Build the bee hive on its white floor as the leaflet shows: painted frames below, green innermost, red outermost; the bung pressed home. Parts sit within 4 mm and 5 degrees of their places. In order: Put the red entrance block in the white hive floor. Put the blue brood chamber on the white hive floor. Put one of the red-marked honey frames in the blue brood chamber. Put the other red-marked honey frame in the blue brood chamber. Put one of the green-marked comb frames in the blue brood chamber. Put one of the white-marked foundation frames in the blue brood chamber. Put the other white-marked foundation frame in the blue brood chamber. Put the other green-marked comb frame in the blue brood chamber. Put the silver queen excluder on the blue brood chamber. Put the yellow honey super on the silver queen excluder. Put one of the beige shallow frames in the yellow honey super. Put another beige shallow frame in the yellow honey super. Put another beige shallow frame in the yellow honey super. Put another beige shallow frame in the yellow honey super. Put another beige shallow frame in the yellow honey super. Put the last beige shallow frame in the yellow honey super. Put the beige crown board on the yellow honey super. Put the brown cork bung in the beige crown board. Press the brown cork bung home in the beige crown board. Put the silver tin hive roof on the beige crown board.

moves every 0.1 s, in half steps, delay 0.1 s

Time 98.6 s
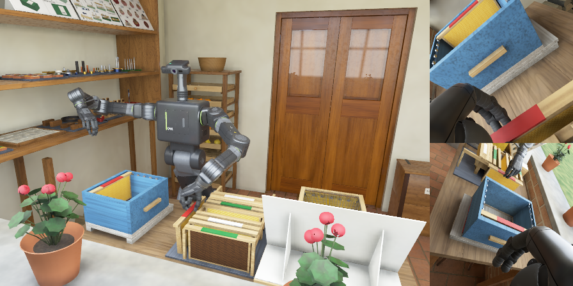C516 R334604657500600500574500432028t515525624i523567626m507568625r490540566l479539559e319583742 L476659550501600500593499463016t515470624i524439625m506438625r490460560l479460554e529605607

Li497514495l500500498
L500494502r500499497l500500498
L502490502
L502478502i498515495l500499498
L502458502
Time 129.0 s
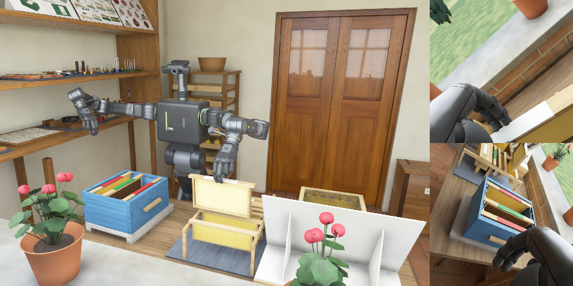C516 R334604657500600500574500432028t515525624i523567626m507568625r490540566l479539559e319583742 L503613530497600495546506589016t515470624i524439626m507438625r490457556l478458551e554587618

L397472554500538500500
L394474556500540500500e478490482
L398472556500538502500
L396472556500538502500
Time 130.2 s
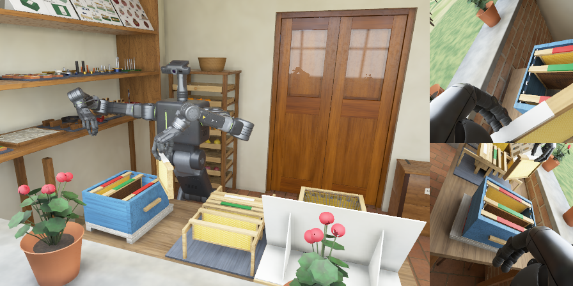C516 R333604657500600500574500433028t515525624i523567626m507568625r490540566l479539559e319583742 L441604561495600498595506530016t515470624i524439626m507438625r490457556l478458551e530585604

L396496556500540502500
L396498556500538500500e413498481
L396498558500540500500e410494486
L396498558500540500500e404492490
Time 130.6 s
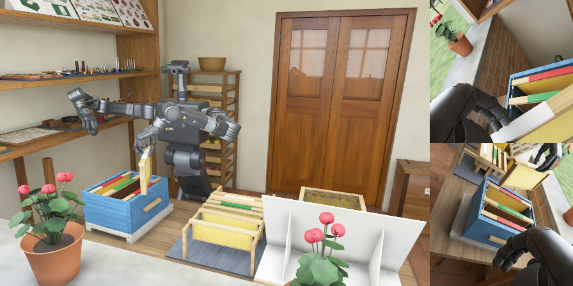C516 R333604657500600500574500433028t515525624i523567626m507568625r490540566l479539559e319583742 L420604571495600500600505504016t515470624i524439626m507438625r490457556l478458551e513585600

L396496558500540502500e399492495
L398496558500538502500
L400496557500538502500
L403502555500536502500
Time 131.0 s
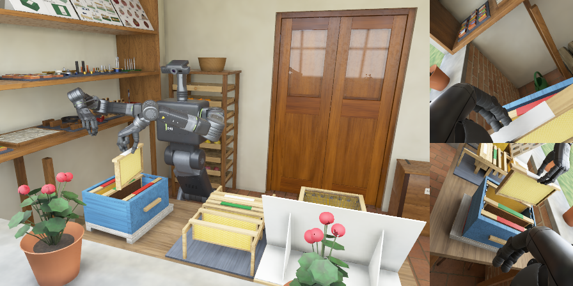C516 R333604657500600500574500433028t515525624i523567626m507568625r490540566l479539559e319583743 L400604582494600502597506478016t515470624i524439626m507438625r490457556l478458551e493583600

L418512545500532500500
L437526535498524500500
L462548522498516500500
L485566512
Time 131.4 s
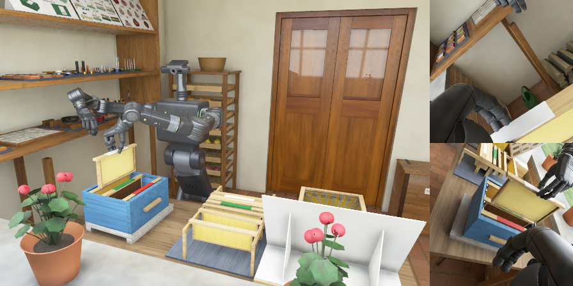C516 R333604657500600500574500432028t515525624i523567626m507568625r490540566l479539559e319583742 L386609589495600502592506461016t515470624i524439626m507438625r490457556l478458551e478585603

L498582504500502502500e504544500
L504592502e512548499
L504592502t504472489i497515494
L502588502
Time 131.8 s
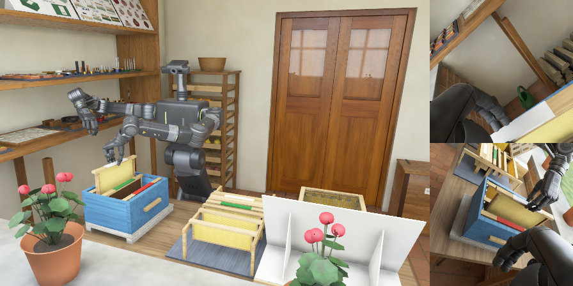C516 R334604657500600500574500433028t515525624i523567626m507568625r490540566l479539559e319583742 L385627589494600503591506460016t515470624i524439626m507438625r490457556l478458551e480594603

L502574502
L502558502
L502536502
L504520500
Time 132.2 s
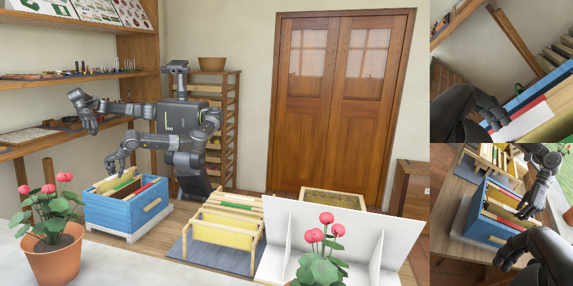C516 R333604657500600500574500432028t515525624i523567626m507568625r490540566l479539559e319583743 L385639590494600503592506460016t515470624i524439625m507438625r490457556l478458551e480602604

L504508502
hold
hold
hold
hold
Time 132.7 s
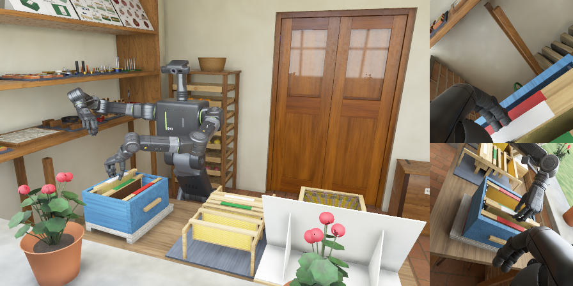C516 R333604657500600500574500432028t515525624i523567626m507568625r490540566l479539559e319583742 L385640590494600503592506460016t515470624i524439625m507438625r490457556l478458551e480602604

hold
L504496500
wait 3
L502500502500500498500
L502506504502500498500
L504514504
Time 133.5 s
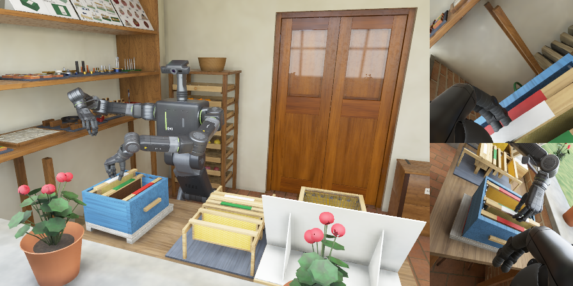C516 R333604657500600500574500433028t515525624i523567626m507568625r490540566l479539559e319583742 L385641589495600503592506460016t515470624i524439625m507438625r490457556l478458551e480602604

L504518504504500498500m499512495
L504516502
L502512502
L502506502
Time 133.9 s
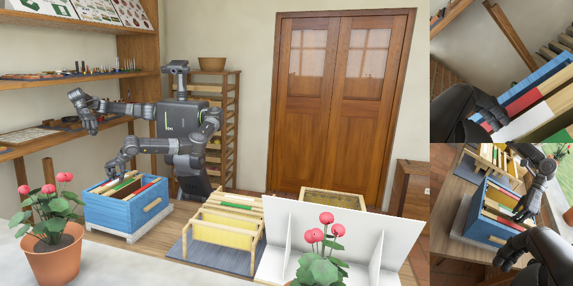C516 R333604657500600500574500432028t515525624i523567626m507568625r490540566l479539559e319583742 L386645590496600505592505460016t515470624i524439625m506438625r490457556l478458551e479604605

hold
hold
L504500502t503479493i498512496m499509496
Lt501493498i499504499m500503499
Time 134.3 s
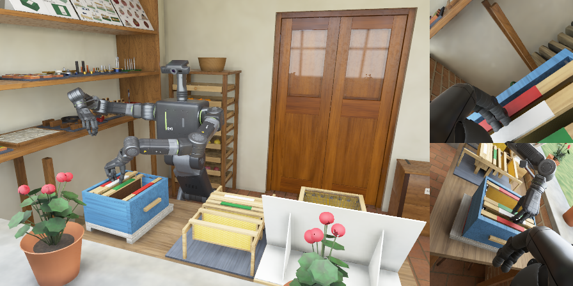C516 R333604657500600500574500433028t515525624i523567626m507568625r490540566l479539559e319583742 L385645590496600505592505460016t515470624i524439625m506438625r490457556l478458551e479604605

Lt500501500i500499500m500499500
L502494502t500501500i500499500
L502492502t500501500i500498500m500498500
L502488502t500502500i500498500m500498500
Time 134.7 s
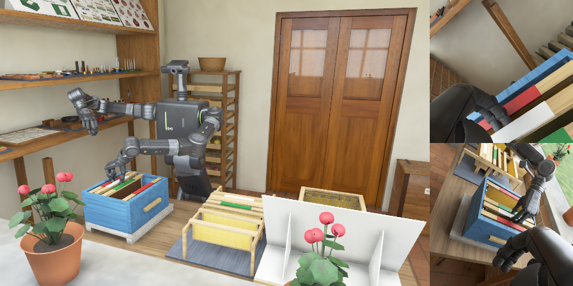C516 R333604657500600500574500432028t515525624i523567626m507568625r490540566l479539559e319583742 L386645590496600504592505460020t515472624i524437626m506437626r490457556l478458551e479604605

L502484502t500503500i500495500m500495500r500501502l500501501
L502476502r501503503l501502505
L504464502t500501500r500502506l500501503
L504456502r500501504l501502503e499472494
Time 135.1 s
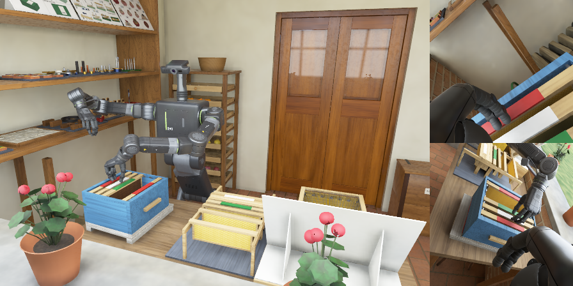C516 R333604657500600500574500432028t515525624i523567626m507568625r490540566l479539559e319583742 L385641590496600505592505460027t515474624i524432626m506432626r490460560l478460555e479603605

L504466500l501502503
Lr500500502
L502496502r500500502l501500502
Lr500500502l500500502
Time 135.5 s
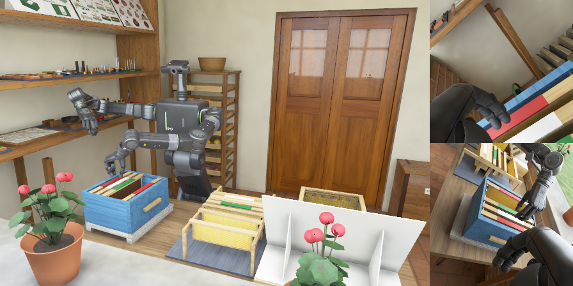C516 R333604657500600500574500432028t515525624i523567626m507568625r490540566l479539559e319583742 L386637590496600504592505460027t515474624i524432626m506432626r490460563l479462557e479600604

L502498502r500500502
Lr500500502l500500501
Lr500500502l500499501
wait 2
L518500500500494500500
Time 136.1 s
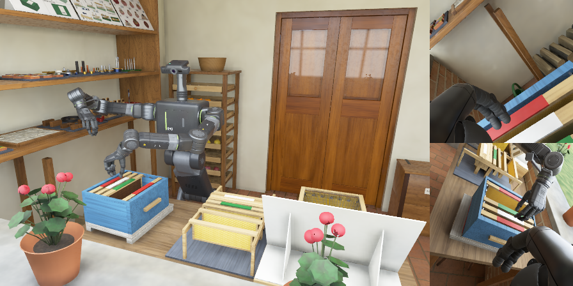C516 R333604657500600500574500433028t515525624i523567626m507568625r490540566l479539559e319583742 L386637590496600504592505460027t515474624i524432626m506432626r490460566l478461560e479600604

L538500498500488500500
L572500494502478498500
L598498493502470496500
L618500491501464494500
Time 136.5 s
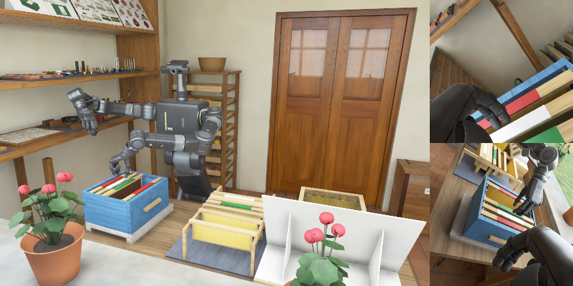C516 R333604657500600500574500432028t515525624i523567626m507568625r490540566l479539559e319583742 L397637589497600504596504473027t515474624i524432626m506432626r490460566l478461560e494601601

L622500493501464494500e626492496
L624500492503462494500
L624500492503462494500
L622500493503462494500
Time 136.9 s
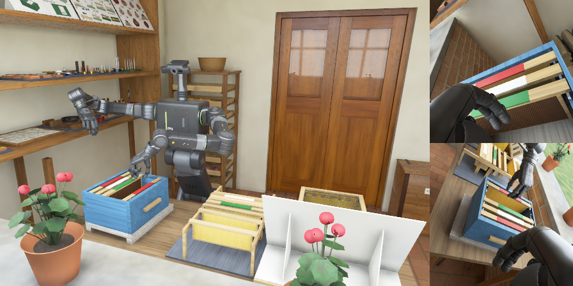C516 R334604657500600500574500433028t515525624i523567626m507568625r490540566l479539559e319583742 L420638588500600505600500497027t515474624i524432626m506432626r490460566l478461560e518600602

L624500490501462494500
L624500490501460494500
L626502490503462494500
L626502490503462494500e604480553
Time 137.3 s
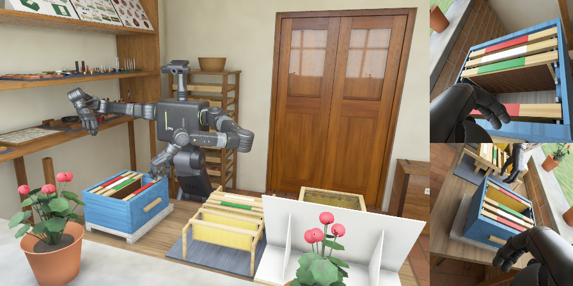C516 R333604657500600500574500432028t515525624i523567626m507568625r490540566l479539559e319583742 L443638586502600507597497523027t515474624i524432626m506432626r490460566l478461560e540599610

L626504490503462494500e597476558
L624506492501462494500e592478564
L622510493501462494500e586476569
L622512491501462494500
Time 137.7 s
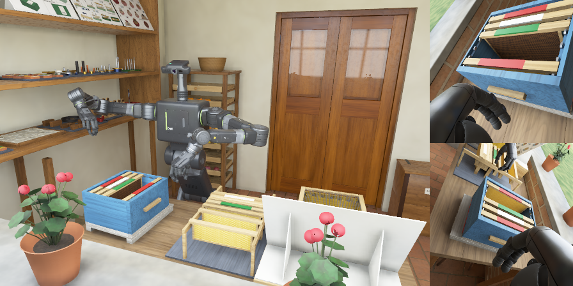C516 R334604657500600500574500432028t515525624i523567626m507568625r490540566l479539559e319583742 L467640584504600509588493547027t515474624i524432626m506432626r490460566l478461560e559594622

L619514489503462494500
L622514491503462494500
L620516491503462494500
L622516491501462494500
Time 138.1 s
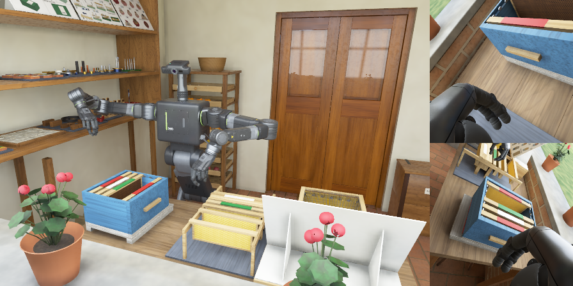C516 R334604657500600500574500432028t515525624i523567626m507568625r490540566l479539559e319583742 L491643583505599511573489568027t515474624i524432626m506432626r490460566l478461560e571590637

L619516489501462494500
L621516489501462494500
L621516489503462494500
L619516489503462494500
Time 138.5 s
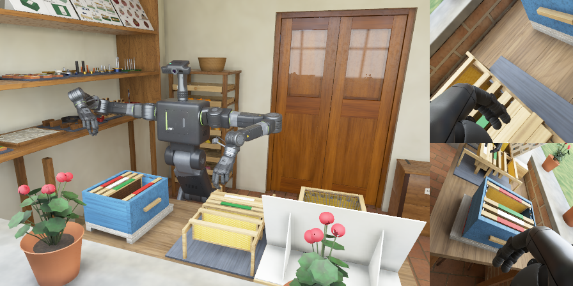C516 R334604657500600500574500432028t515525624i523567626m507568625r490540566l479539559e319583742 L514646581505599514553486584027t515474624i524432626m506432626r490460566l478461560e578584651

L610518490501464494500
L588528492501472494500
L560536495502482496500
L530536497
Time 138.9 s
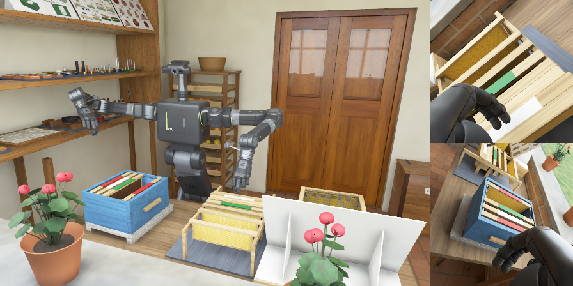C516 R334604658500600500574500432028t515525624i523567626m507568625r490540566l479539559e319583742 L532651580505598516535483592027t515474624i524432626m506432626r490460566l478461560e580581657

L510530499500496498500
L500520502
L500510504
L503510512
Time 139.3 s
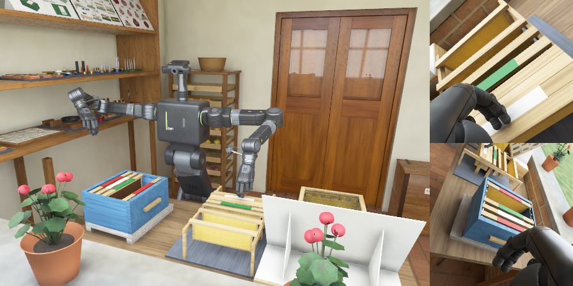C516 R334604658500600500574500432028t515525624i523567626m507568625r490540566l479539559e319583742 L533654580505599516533484593027t515474624i524433625m506432625r490460566l478461560e580581657

L506510519
L509510523
L509510525
L508508521
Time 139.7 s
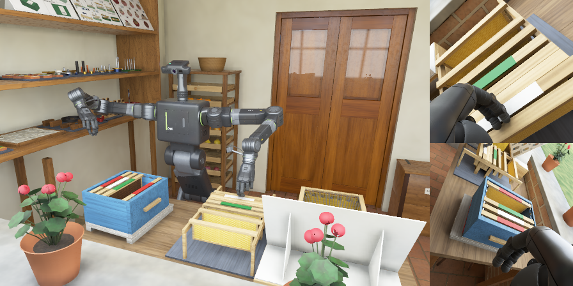C516 R334604658500600500574500432028t515525624i523567626m507568625r490540566l479539559e319583742 L534654583505599515533484593027t515474624i524431626m506432625r490460566l478461560e581579660

L506506519
L504502514
L501498508i499502499
L494496499
